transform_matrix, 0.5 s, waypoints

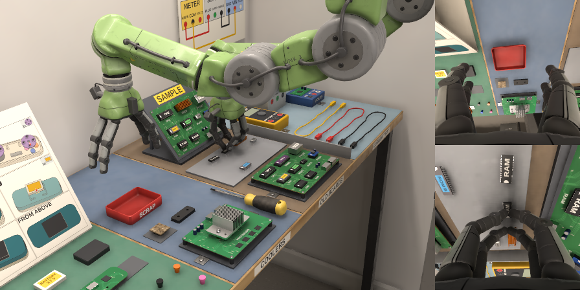R 552 -44 29, 2 -14 -99, 99 11 0, 1, tips 18 -6 146, 18 10 146, -18 6 146, -18 -6 146. L 530 330 150, 0 0 -100, 0 -100 0, 126, tips 18 74 147, 18 -74 147, -18 -74 147, -18 74 147. Base. Camera -306 954 647, 61 -67 -43, -75 -66 -3
right matrix: -0.110 0.994 0.018 0.552 0.984 0.111 -0.136 -0.044 -0.138 0.003 -0.990 0.029; gripper: 0.001; thumb: 0.018 -0.006 0.146; index: 0.018 0.010 0.146; middle: -0.018 0.006 0.146; ring: -0.018 -0.006 0.146
left matrix: 1.000 0.001 -0.002 0.530 0.001 -1.000 0.000 0.330 -0.002 0.000 -1.000 0.150; gripper: 0.126; thumb: 0.018 0.074 0.147; index: 0.018 -0.074 0.147; middle: -0.018 -0.074 0.147; ring: -0.018 0.074 0.147
base: 0.000 0.000 0.000

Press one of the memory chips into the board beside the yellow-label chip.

right matrix: -0.170 0.985 0.023 0.547 0.976 0.171 -0.137 -0.043 -0.139 -0.001 -0.990 0.051; thumb: 0.018 0.005 0.141; index: 0.018 -0.006 0.138; middle: -0.018 -0.009 0.139; ring: -0.018 0.008 0.139
left matrix: 1.000 0.001 0.001 0.530 0.001 -1.000 0.001 0.330 0.001 -0.001 -1.000 0.150
